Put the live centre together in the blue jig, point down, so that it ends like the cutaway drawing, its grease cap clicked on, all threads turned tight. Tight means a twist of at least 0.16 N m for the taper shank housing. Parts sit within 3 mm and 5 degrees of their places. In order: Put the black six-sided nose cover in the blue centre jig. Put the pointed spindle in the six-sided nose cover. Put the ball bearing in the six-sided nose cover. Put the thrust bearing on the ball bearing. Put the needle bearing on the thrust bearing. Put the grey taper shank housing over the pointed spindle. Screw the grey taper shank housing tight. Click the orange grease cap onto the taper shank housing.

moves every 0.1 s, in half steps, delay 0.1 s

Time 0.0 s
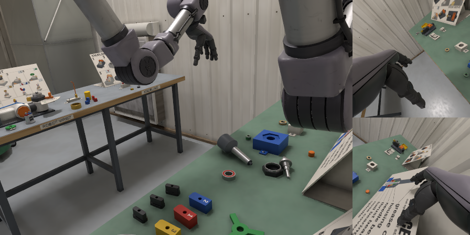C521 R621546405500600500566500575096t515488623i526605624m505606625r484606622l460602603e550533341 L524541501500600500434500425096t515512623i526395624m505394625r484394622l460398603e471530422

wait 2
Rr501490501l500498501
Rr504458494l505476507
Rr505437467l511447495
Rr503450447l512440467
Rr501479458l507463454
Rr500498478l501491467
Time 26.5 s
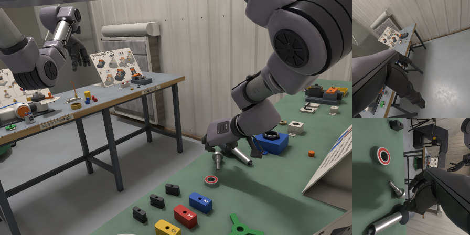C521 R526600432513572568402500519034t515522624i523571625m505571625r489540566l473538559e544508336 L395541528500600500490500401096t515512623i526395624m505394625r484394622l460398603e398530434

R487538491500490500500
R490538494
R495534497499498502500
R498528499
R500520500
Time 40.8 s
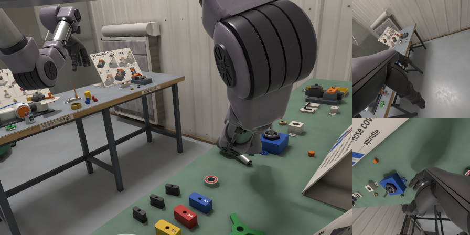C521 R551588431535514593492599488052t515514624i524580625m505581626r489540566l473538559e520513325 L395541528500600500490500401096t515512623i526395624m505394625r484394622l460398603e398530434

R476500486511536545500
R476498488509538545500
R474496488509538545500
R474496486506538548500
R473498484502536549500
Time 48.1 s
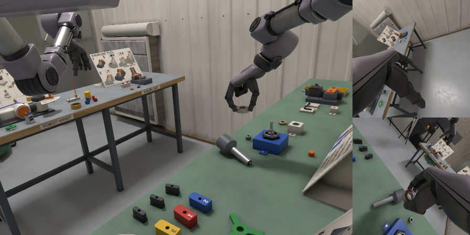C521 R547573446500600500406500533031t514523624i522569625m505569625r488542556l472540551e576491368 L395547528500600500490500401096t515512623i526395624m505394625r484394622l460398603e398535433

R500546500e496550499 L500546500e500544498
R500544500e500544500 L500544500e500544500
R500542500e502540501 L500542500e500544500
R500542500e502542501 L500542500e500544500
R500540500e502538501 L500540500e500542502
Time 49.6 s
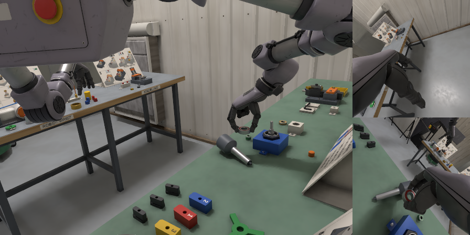C521 R551589447500600500405500530031t514523624i522569625m505569625r488542556l472540551e580502372 L395567528500600500490500401096t515512623i526395624m505394625r484394622l460398603e398555434

R582472529500488500500
R579490527500490500500
R566500522500490500500
R554502517500492500500
R530502511500496498500
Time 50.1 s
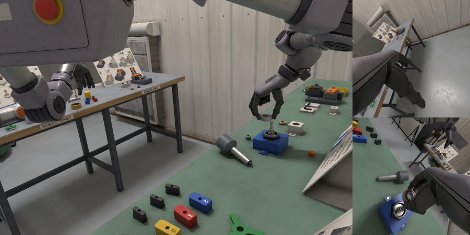C521 R570584453499600500402499522031t514523624i522569625m505569625r488542556l472540551e577511377 L395567528500600500490500401096t515512623i526395624m505394625r484394622l460398603e398555434

R511502503
R502502500
hold
hold
hold
R500504500503500497500t506536486
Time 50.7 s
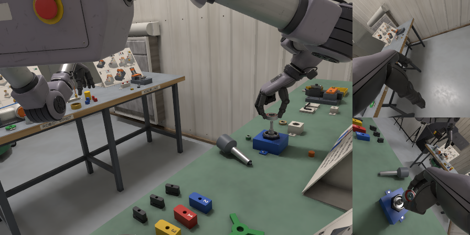C521 R574584455500600500402500520031t514523624i522569625m505569625r488542556l472540551e575515379 L395567528500600500490500401096t515512623i526395624m505394625r484394622l460398603e398555434

R501510498505500495500
R501520498503500495500
R502528500
R500536500
R500536500t502536487
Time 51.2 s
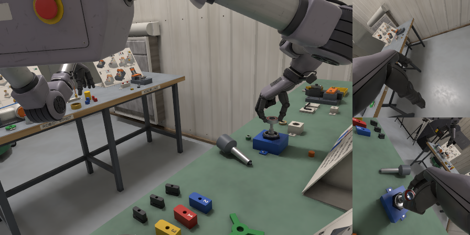C521 R574588455503600502402502520031t517523624i523570625m505569625r488542556l472540551e574517378 L395567528500600500490500401096t515512623i526395624m505394625r484394622l460398603e398555434

R500534500
R500530500
R500522500
R500516500
R500512500
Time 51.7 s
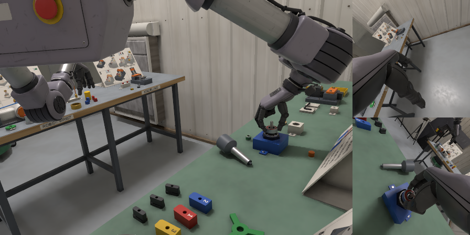C521 R574596455502600502402502520031t515523624i522569625m505569625r488542556l472540551e570525380 L395567528500600500490500401096t515512623i526395624m505394625r484394622l460398603e398555434

R500510500
hold
hold
Rt502528491i499487497m500485495
R500502500t501510498i500495499m500495498
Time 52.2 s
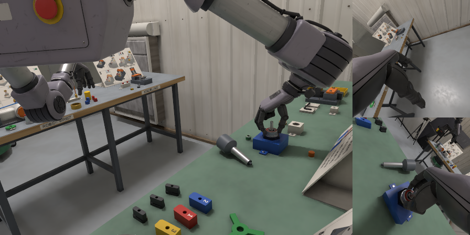C521 R574598455502600502402502520031t515522624i522569625m505569625r488542556l472540551e569527380 L395567528500600500490500401096t515512623i526395624m505394625r484394622l460398603e398555434

Rt500499500i500501500m500501500
hold
Ri500501500
Rt500500499i500501500m500501501
Rt500498500i500503500m500504501
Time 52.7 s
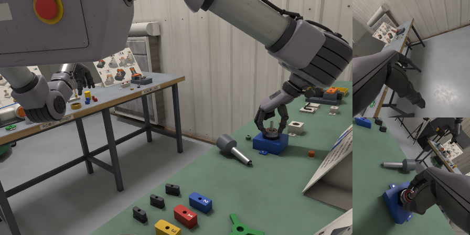C521 R574598455502600502402502520036t515520624i523571625m505570625r488542556l472540551e569527380 L395567528500600500490500401096t515512623i526395624m505394625r484394622l460398603e398555434

Rt500494500i501507500m500508501r500499503l500499502
Rt500494500i501507500m500512501r500499505l500499504
Rt500497500i500504500r500499505l500499504
Rm500502500r500499506l500499505
Rt500501500r500499505l500499504
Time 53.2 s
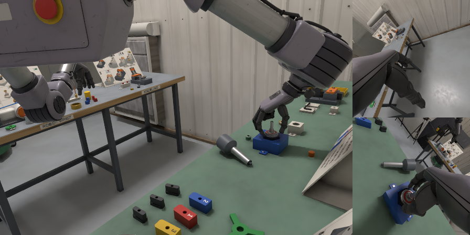C521 R574598455503600502402502520050t515514624i523578625m505581626r489541562l473539556e569527380 L395567528500600500490500401096t515512623i526395624m505394625r484394622l460398603e398555434

R500496500m500498500l500499504
R500474500
R503452505500504500500r500500501
R516450521500522500500
R524464537500542502500
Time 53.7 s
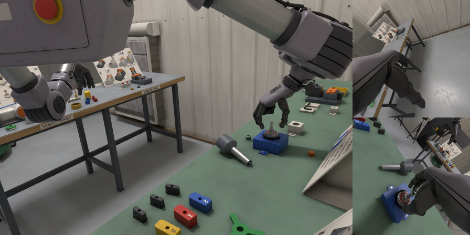C521 R575591456503600502403503526049t515515624i523578625m505579626r489540566l473538559e573520379 L395567528500600500490500401096t515512623i526395624m505394625r484394622l460398603e398555434

R529484548500554502500
R530502552500558500500
R530514554500562500500
R532516554500562502500
R532516552500562502500
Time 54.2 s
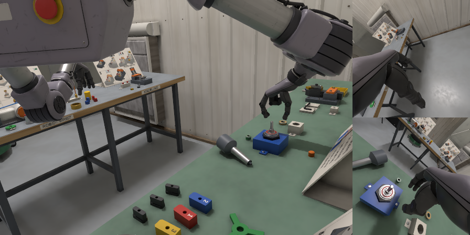C521 R582590468502600500426502567049t515515624i523578625m505579626r489540566l473538559e572522381 L395567528500600500490500401096t515512623i526395624m505394625r484394622l460398603e398555434

R532516552500562500500
R530516552500562500500
R532516552502560500500
R532518554501562498500
R532518554501562498500
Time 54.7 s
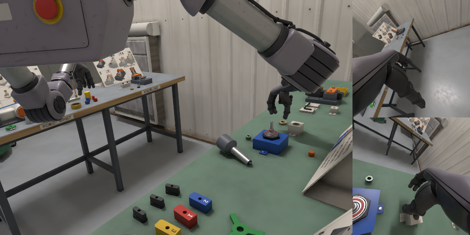C521 R592594483500600499476501597049t515515624i523578625m505579626r489540566l473538559e564533388 L395567528500600500490500401096t515512623i526395624m505394625r484394622l460398603e398555434

R530516554502562500500
R530516552502562500500
R529516548500558498500
R526516545500554498500
R522512538500546498500
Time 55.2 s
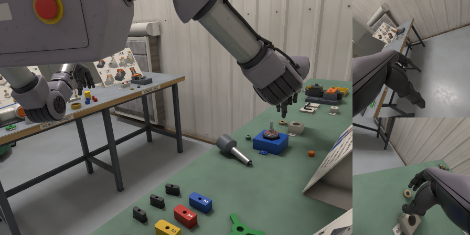C521 R599598494499600499525501597049t515515624i523578625m505579626r489540566l473538559e555541399 L395567528500600500490500401096t515512623i526395624m505394625r484394622l460398603e398555434

R518510529501536498500
R511506518501522498500
hold
hold
hold
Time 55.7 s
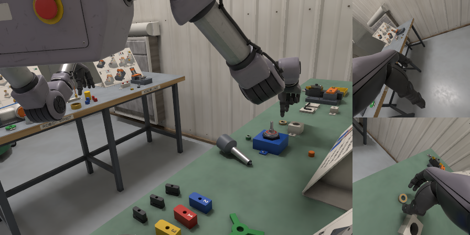C521 R602599500499600500545500589049t515515624i523578625m505579626r489540566l473538559e549543409 L395567528500600500490500401096t515512623i526395624m505394625r484394622l460398603e398555434

R501512506t500501500m500499500
R503522512500500498500t500507500i500497500m500496499r500500499l500500499
R503532514t500501500i500499500m500498500r500499500l500499500
R503538512498500499500t500504500i500498500m500497500
R504534507t500499500m500500501r500500501l500500501
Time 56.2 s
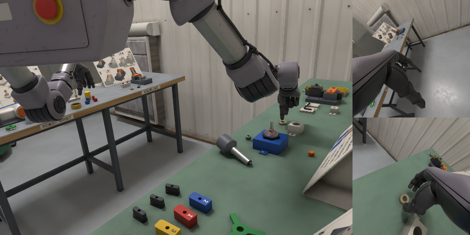C521 R603605502500600499545500589043t515518624i523577625m505576625r489540566l473537559e546542415 L395567528500600500490500401096t515512623i526395624m505394625r484394622l460398603e398555434

R501530504t500499500
R502524500m500501500
R500520500
hold
hold
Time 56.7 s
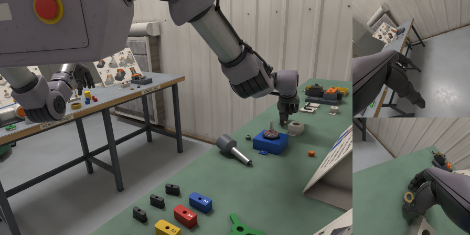C521 R603611502500600499545501589044t515517624i523576625m505576625r489540566l473538560e544542419 L395567528500600500490500401096t515512623i526395624m505394625r484394622l460398603e398555434

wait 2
Rt500503500i500497500m500496500
Rt500505500i500495500m500495500
Rm500495500
Rt500504500i500496500m500495500
Rt500504500i500496500m500495500
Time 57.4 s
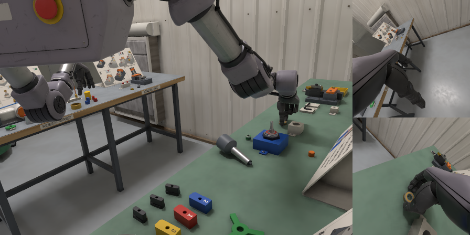C521 R603611502500600499545501589035t515522624i523571625m505571625r489540566l473538560e544542419 L395567528500600500490500401096t515512623i526395624m505394625r484394622l460398603e398555434

Ri500496500m500495500
Rt500504500i500496500m500495500
Rt500499500i500496500m500499500
Ri500496500
Rt500502500i500500499m500498499
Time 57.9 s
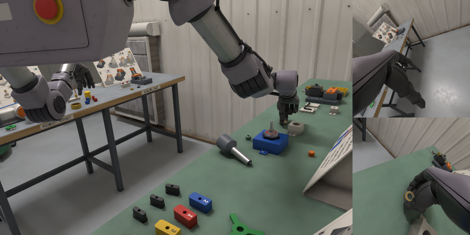C521 R603611502500600499545501589028t515523625i522566625m505566626r489540566l473538560e544542419 L395567528500600500490500401096t515512623i526395624m505394625r484394622l460398603e398555434

Rt501518496i500495498m500491497r500500498l500500498
Rt503531490i499488496m500485494r500500497
Rt504538484i499483494m500481491r500500497l500500497
Rt504536485i499483494r500500497
R495490495i499482494m500480491r500500497l500500498
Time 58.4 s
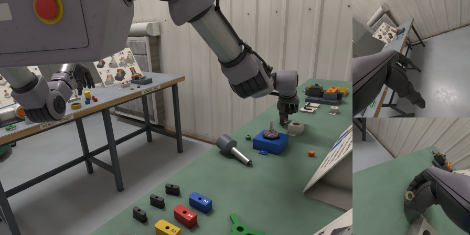C521 R603611502500600499545501589023t515527624i522565625m505566625r489540563l473538557e544542419 L395567528500600500490500401096t515512623i526395624m505394625r484394622l460398603e398555434

R484472487r500500497l500500498
R467466475502502500500r500500497l500500498
R448472466
R443480461500504500500r500501497l500501498
R450486467
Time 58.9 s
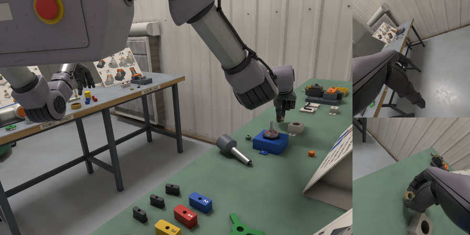C521 R595605497501600500546499589023t515527624i522565625m505565625r489540559l473538555e545548402 L395567528500600500490500401096t515512623i526395624m505394625r484394622l460398603e398555434

R466492480500502502500
R485498491r500501499l500501498
hold
hold
R500498500r500501499l500501499
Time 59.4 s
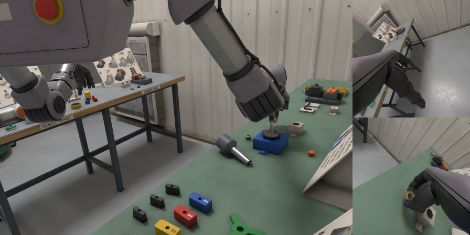C521 R589603493501600500548500588023t515527624i522565625m505565625r488542557l472539552e545550397 L395567528500600500490500401096t515512623i526395624m505394625r484394622l460398603e398555434

hold
R500496500 L500496500
R500486500e500486500 L500486500e500486500
R500470500e498468500 L500470500e500468500
R500454502e500456500 L500454502e500454500
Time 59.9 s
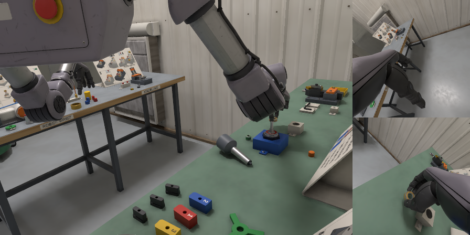C521 R589602493500600500548500588023t515527624i522565625m505565625r488543556l472540551e545549397 L395566528500600500490500401096t515512623i526395624m505394625r484394622l460398603e398554434

R500446502e504452499 L500446500e501452504
R500448500e504456499 L500448500e501456504
R500452500e502456500 L500452500e500456502
R500458500e500458500 L500458500e500456500
R500458500e500458500 L500458500e500456500
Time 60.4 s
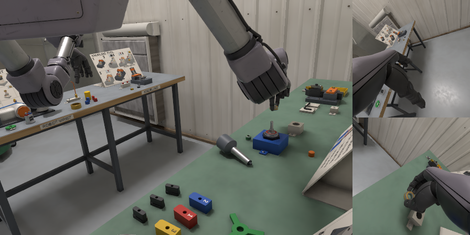C521 R589588493500600500548500588023t515527624i522565625m505565625r488543556l472540551e545535397 L395552528500600500490500401096t515512623i526395624m505394625r484394622l460398603e398540434

R500458500e500458500 L500458500e500458500
R500458500e500458500 L500458500e500458500
R500466500e497460503 L500466500e500460498
R500480500e495468503 L500480500e499468494
hold
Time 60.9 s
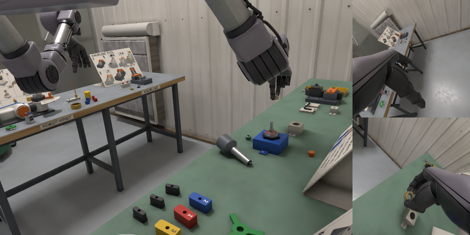C521 R589578493500600500548500588023t515527624i522565625m505565625r488543556l472540551e545524397 L395542528500600500490500401096t515512623i526395624m505394625r484394622l460398603e398530434

hold
hold
hold
hold
B499503495
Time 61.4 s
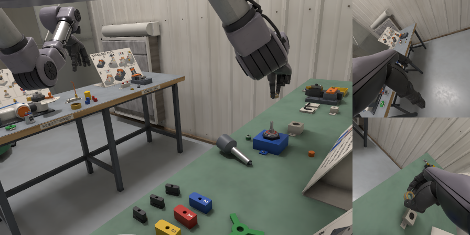C521 R589578493500600500548500588023t515527624i522565625m505565625r488543556l472540551e545524397 L395541528500600500490500401096t515512623i526395624m505394625r484394622l460398603e398530433

B497512481
B495524463
B494533448
B493536444
B494533449
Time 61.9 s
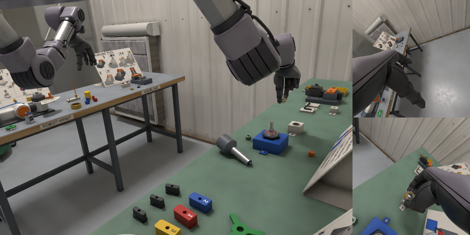C521 R590578471500600500559500581023t515527624i522565625m505565625r488543556l472540551e534524382 L403541532500600500477500403096t515512623i526395624m505394625r484394622l460398603e393530438

B496522466
B498509485
hold
hold
hold
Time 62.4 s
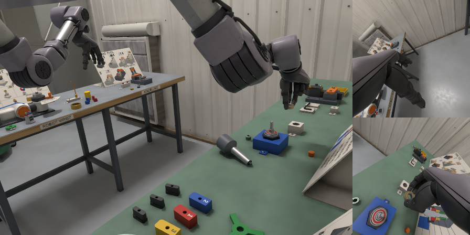C521 R590578461501600500564500577023t515527624i522565625m505565625r488543556l472540551e528524375 L407541534500600500471500404096t515512623i526395624m505394625r484394622l460398603e391530440

hold
hold
R498500499
R482506492
R464514487500502500500
R447522478500504500500
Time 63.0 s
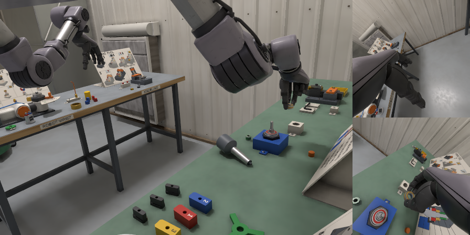C521 R589578461500600500564500577023t515527624i522565625m505565625r488543556l472540551e527525375 L406541534500600500471500404096t515512623i526395624m505394625r484394622l460398603e391530440

R441524478500504500500
R445522479500504502500
R457516484
R477508489
R491504496
